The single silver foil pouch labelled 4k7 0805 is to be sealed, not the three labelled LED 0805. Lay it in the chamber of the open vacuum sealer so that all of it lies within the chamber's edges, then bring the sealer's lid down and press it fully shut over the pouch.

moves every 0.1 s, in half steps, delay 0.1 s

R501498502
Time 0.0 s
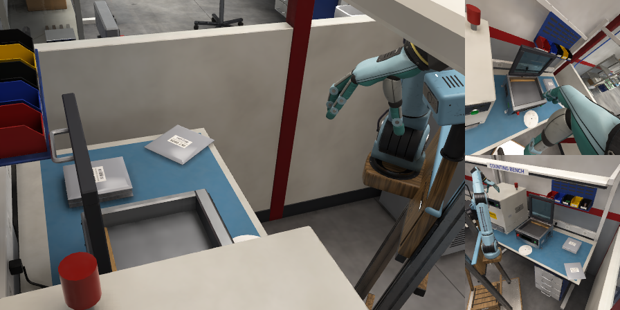C536 R564610431500600500409500541096t515488623i521606624m504606625r487607622l472604602e616591508

R492512519501500502500
R477532546504500502500
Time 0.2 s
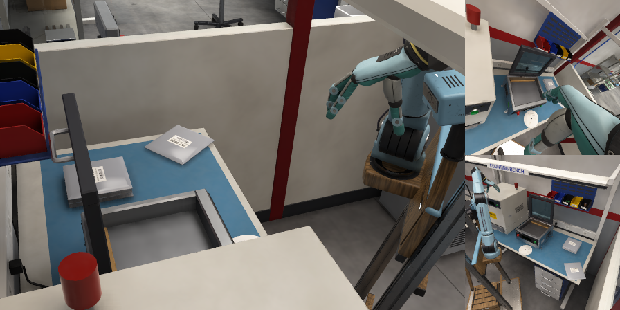C536 R564610431500600500409500541096t515488623i521606624m504606625r487607622l472604602e616591508

R459554575508500504500
R448568596509500505500
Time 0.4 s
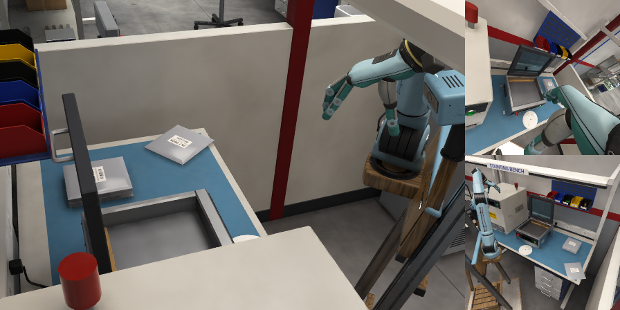C536 R561614436499600502409498541096t515488623i521606624m504606625r487607622l472604602e618589513

R441578606509498505500
R440580612509498505500
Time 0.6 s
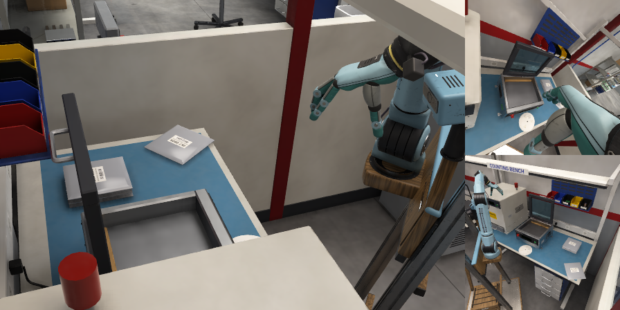C536 R557618442498600504409496541096t515488623i521606624m504606625r487607622l472604602e618588517

R440582612509498505500
R440582612512500506500
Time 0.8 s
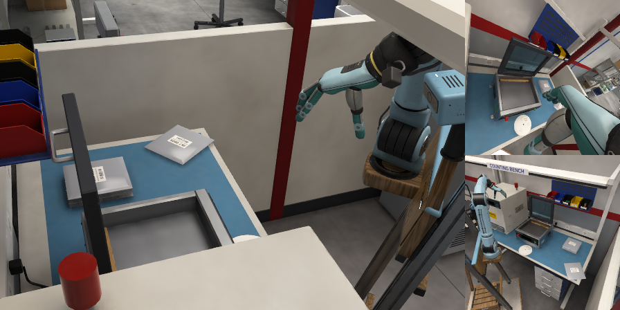C536 R552624451496600506409494540096t515488623i521606624m504606625r487607622l472604602e621586523

R439582610512500506500
R437582612512500506500
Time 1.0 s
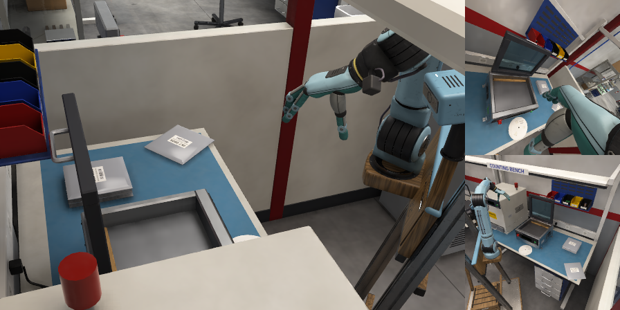C536 R547631460495599509409492540096t515488623i521606624m504606625r487607622l472604602e623585528

R437582612511500507500
R439582610511500507500
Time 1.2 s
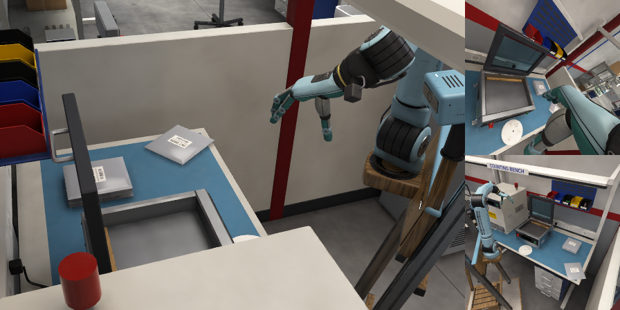C536 R541639470493599513409488540096t515488623i521606624m504606625r487607622l472604602e626584533

R439582610511500507500
R439582610512498506500
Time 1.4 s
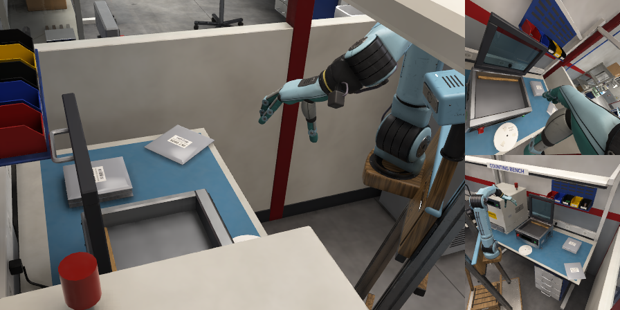C536 R536646479491598516409486539096t515488623i521606624m504606625r487607622l472604602e627583536

R439582610512498506500
R440582612512498506500
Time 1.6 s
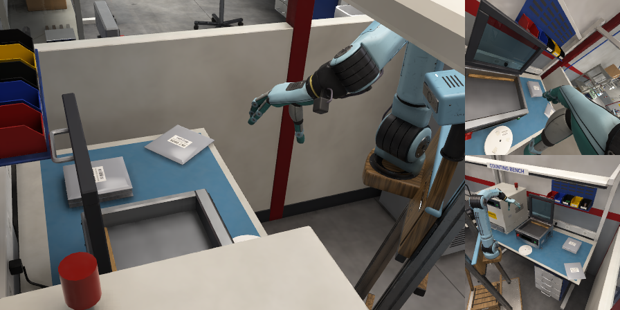C536 R532651486490598518409484538096t515488623i521606624m504606625r487607622l472604602e627583536

R440582612511500507500
R439582610511500507500
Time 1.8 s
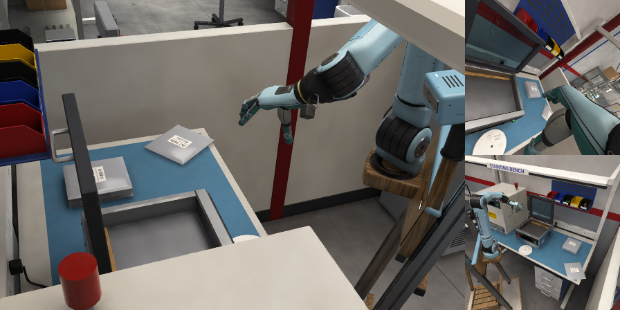C536 R527657494489597521409481537096t515488623i521606624m504606625r487607622l472604602e627583537

R439584610511500507500
R439582610509500505500
